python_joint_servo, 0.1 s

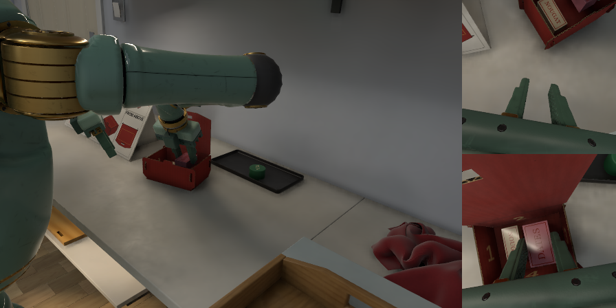R joints 95 41 -107 112 -149 80 58, 527 -169 69, 43 1 -90, 2 -100 0, 35. L joints 108 17 -116 121 -139 66 55, 416 -9 94, 32 -27 -91, -68 -74 -1, 30. Torso joints 291. Base. Camera -258 -651 478, 84 37 -39, 43 -90 6
right.servo_j([1.665, 0.714, -1.865, 1.960, -2.608, 1.392, 1.019])
right.gripper.move(0.035)
left.servo_j([1.887, 0.300, -2.029, 2.118, -2.434, 1.155, 0.967])
left.gripper.move(0.030)
torso.move(0.291)
base.move(0.000, 0.000, 0.000)

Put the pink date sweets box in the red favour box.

right.servo_j([1.611, 0.698, -1.897, 1.919, -2.653, 1.329, 1.063])
right.gripper.move(0.000)
left.servo_j([1.885, 0.300, -2.030, 2.116, -2.435, 1.154, 0.967])
